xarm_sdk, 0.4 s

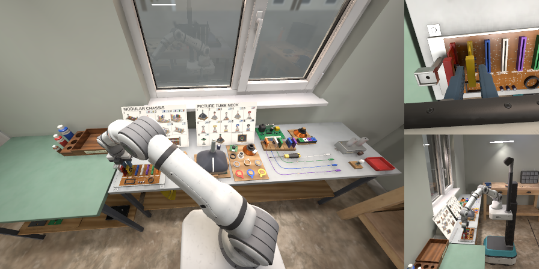R 439 555 83, 0 0 -100, 1 -100 0, 21. Base. Camera 4 146 771, 69 -4 -72, -5 -100 0
arm.set_servo_cartesian([438.9, 555.1, 83.1, -179.9, 0.0, 0.7])
arm.set_gripper_position(161)
base.move(0.0, 0.0, 0.0)

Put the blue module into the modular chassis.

arm.set_servo_cartesian([441.4, 522.4, 150.4, -176.4, -2.4, -4.1])
